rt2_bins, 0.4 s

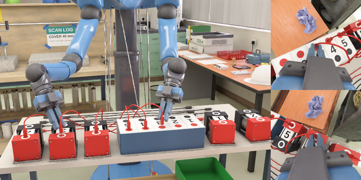R 771 -358 967, 53 36 -77, 57 -82 0, 13. L 764 32 966, 53 -37 -76, -57 -82 1, 13. Base. Camera 1793 -228 1399, -95 14 -29, 15 99 -1

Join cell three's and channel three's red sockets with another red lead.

0 128 128 124 129 129 128 254 128 128 124 128 128 128 255 128 128 128
